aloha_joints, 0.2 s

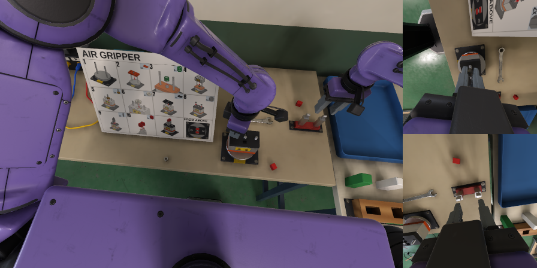R joints 114 68 51 104 -60 -86 57, 484 -362 131, 0 0 -100, 0 -100 0, 38. L joints 136 -15 47 103 -22 -49 157, 366 -73 145, 0 0 -100, 95 -31 0, 12. Torso joints 837. Base. Head 6 66. Camera 109 4 680, 41 4 -91, 10 -99 0
[2.379, -0.257, 0.818, 1.792, -0.383, -0.852, 2.732, 0.13, 1.998, 1.180, 0.888, 1.808, -1.041, -1.495, 0.990, 0.41, 0.837, 0.000, 0.000, 0.000, 0.102, 1.150]

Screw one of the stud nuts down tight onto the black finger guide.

[2.372, -0.277, 0.806, 1.777, -0.371, -0.832, 2.813, 0.00, 1.996, 1.179, 0.888, 1.807, -1.043, -1.493, 0.989, 0.41, 0.838, 0.000, 0.000, 0.000, 0.102, 1.149]
